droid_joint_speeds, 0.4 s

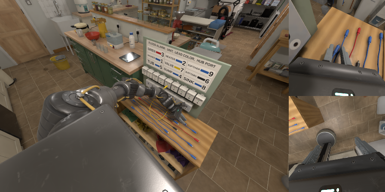R joints -20 134 30 127 -64 33 155, 391 -382 443, 0 0 -100, 0 -100 0, 110. L joints 52 34 -83 64 -30 18 -139, 599 170 29, 24 -73 -64, -95 -32 0, 23. Torso joints 870. Base. Head 48 47. Camera 103 60 746, 46 51 -73, 74 -67 0

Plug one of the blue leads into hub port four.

[0.00, 0.00, 0.00, 0.00, 0.00, 0.00, 0.00, 0.00, 0.00, -0.06, -0.02, -0.11, 0.01, 0.04, -0.02, 0.79, 0.000, 0.000, 0.000, 0.000, 0.00, 0.00]
